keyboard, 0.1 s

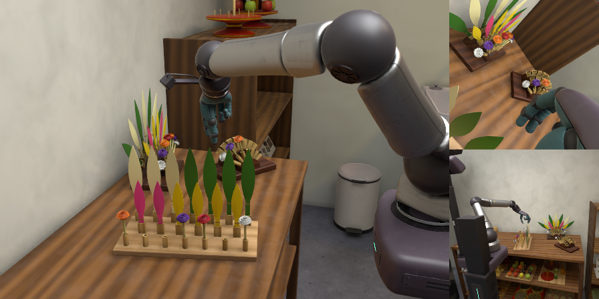R -31 348 1018, 9 99 5, -12 -4 99, 39, tips 15 20 124, 24 74 125, 6 74 125, -10 40 66, -21 39 60. Base. Camera 619, 0 35 94, 100 1 0

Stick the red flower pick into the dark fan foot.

> a4 f13 s19 e2 j1
